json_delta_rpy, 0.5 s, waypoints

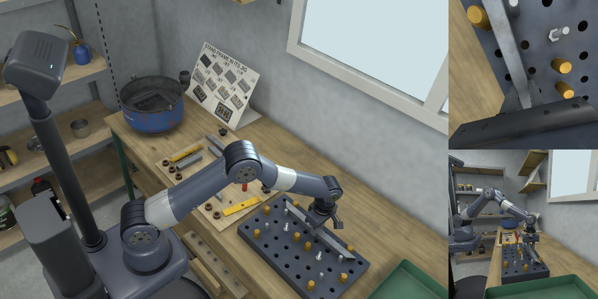R 583 -283 63, 0 0 -100, -100 -1 0, 25. Base. Camera -157 -660 1169, 46 56 -68, 78 -63 1

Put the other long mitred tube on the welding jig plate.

{"arm": {"position": {"x": 0.7, "y": -0.1, "z": -0.7}, "grip": 0.35}, "base": {"forward": 0.0, "left": -0.1, "turn_left": 0.0}}
